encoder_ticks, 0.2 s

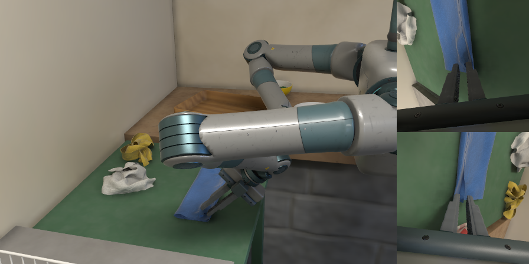R joints 89 31 -128 144 -162 95 35, 509 -157 32, 71 0 -70, 70 0 71, 14. L joints 92 23 -129 141 -157 94 41, 515 120 32, 71 0 -71, -71 0 -71, 14. Torso joints 744. Base. Camera 241 1066 694, 27 -88 -39, -96 -28 -4
3056,2403,596,3685,208,3127,2446,14,3090,2311,578,3653,262,3118,2511,14,744,0,0,2048

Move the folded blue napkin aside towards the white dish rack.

3051,2401,595,3689,206,3135,2449,14,3090,2306,573,3662,260,3129,2521,14,745,0,0,2048
